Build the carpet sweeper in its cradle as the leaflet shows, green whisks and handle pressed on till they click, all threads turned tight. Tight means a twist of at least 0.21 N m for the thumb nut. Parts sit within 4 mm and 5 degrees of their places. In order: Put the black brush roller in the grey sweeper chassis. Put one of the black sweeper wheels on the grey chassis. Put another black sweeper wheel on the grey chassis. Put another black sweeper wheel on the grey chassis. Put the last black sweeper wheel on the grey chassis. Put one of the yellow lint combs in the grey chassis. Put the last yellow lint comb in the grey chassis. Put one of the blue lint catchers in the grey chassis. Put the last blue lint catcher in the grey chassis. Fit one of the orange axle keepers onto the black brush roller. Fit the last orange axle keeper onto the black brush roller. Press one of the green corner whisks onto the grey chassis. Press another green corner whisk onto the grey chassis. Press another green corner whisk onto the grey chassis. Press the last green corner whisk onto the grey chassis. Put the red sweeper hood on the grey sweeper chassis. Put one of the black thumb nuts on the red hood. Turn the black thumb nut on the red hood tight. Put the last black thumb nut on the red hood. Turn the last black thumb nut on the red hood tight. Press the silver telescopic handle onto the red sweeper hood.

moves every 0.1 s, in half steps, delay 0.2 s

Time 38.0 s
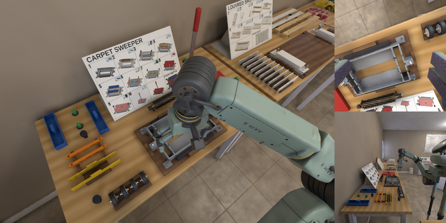C555 R514617305500600500403500474120e588591268

hold
R499506512500506500497
R497514532500514500488
R494524560500524500500
R494534582500534500485e478516538
R492542598500542500500e473526552
R492546608502546500481e467524553
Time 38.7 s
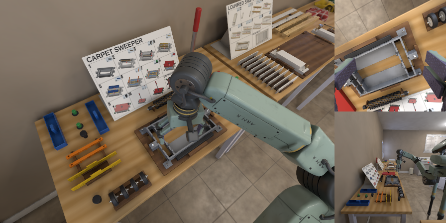C555 R513622315500600500401500489105e585591272

R489546609502546500500e461514546
R492546608502546500485
R491546610502546500500
R491548612502548500481
R489548611502548500500
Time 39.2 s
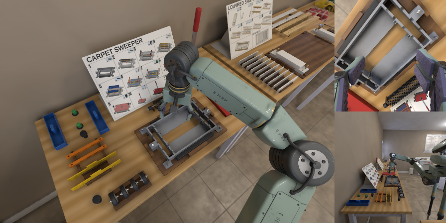C555 R510633343500600499405500530076e575596285

R491548612502548500489
R491546610504546498500
R492546606504546498500
R490542600504544500500
R491538588502538500500
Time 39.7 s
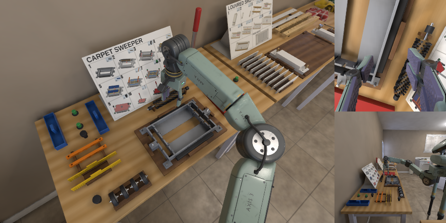C555 R508645371500600499425501566057e557604298

R494528566502528500500
R495522548502520500500
R497512528502512500500
R499504512
R500500502502500498500
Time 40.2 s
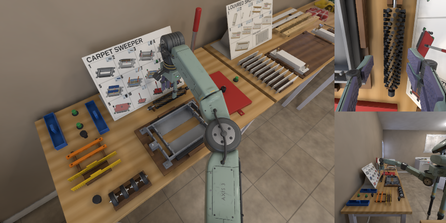C555 R506652386500600499442501582057e539611305

hold
hold
R500502502
R500514502
R500530502
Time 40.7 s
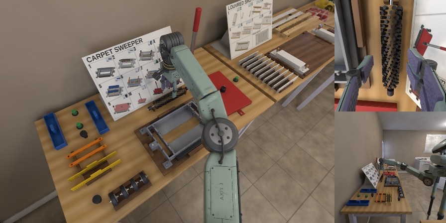C555 R507652387500600500442500582057e539611305

R502540502
R502542500
R500538500
R500530500
R500522500
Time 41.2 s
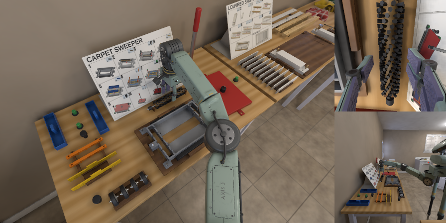C555 R507661387500600500442500582057e542615305

R500514500
R500506500
hold
R500500500500500500479
hold
hold
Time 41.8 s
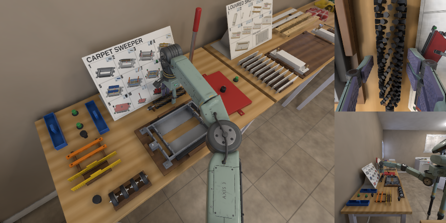C555 R507665387500600500442500582057e544616305

hold
hold
hold
hold
R500500500500500500494
